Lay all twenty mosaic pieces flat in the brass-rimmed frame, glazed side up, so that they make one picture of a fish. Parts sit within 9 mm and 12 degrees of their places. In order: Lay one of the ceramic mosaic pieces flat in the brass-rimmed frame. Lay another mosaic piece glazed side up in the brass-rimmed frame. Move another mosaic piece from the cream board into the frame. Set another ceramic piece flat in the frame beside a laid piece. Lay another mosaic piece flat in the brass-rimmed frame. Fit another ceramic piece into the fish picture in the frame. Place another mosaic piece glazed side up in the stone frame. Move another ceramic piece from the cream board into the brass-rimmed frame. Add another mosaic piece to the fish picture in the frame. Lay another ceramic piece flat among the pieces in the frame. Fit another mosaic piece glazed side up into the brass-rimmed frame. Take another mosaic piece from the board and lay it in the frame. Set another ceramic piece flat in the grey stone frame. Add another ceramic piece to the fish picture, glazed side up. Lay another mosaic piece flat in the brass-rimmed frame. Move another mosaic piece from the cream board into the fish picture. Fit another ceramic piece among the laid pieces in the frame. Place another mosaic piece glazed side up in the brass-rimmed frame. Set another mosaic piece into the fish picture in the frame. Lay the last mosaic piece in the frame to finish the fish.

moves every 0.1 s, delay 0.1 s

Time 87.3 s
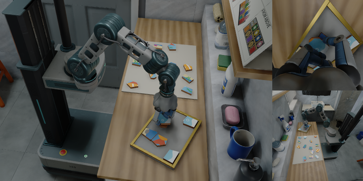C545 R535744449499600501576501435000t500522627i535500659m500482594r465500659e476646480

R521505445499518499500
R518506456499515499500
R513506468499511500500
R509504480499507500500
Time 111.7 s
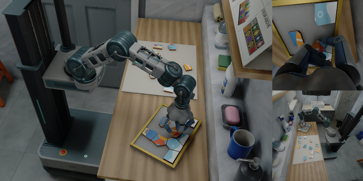C545 R549748439500600500515500401000t500522627i532500658m500482594r468500658e488660472

R500508500
R500508500
R500508500
hold
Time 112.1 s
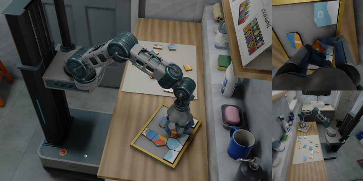C545 R549751439500600500515500401000t500522627i532500658m500482594r468500658e489661471

hold
hold
Ri508500500r492500500
Ri506500499r494500499
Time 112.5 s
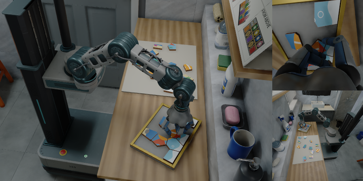C545 R549752439500600500515500401000t500522627i532500658m500482594r468500658e489661471

hold
Ri507500499r493500499
Ri504500500r496500500
hold
